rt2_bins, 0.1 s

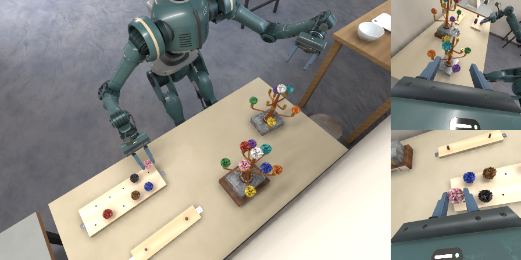R 411 -510 97, 73 -5 -68, -8 -100 0, 36. L 538 208 270, 14 -86 -49, -99 -16 1, 70. Base. Camera 834 -591 945, -42 33 -85, 65 76 -3

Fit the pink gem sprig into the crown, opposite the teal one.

0 132 144 136 128 128 135 201 128 128 128 128 128 128 93 128 128 128
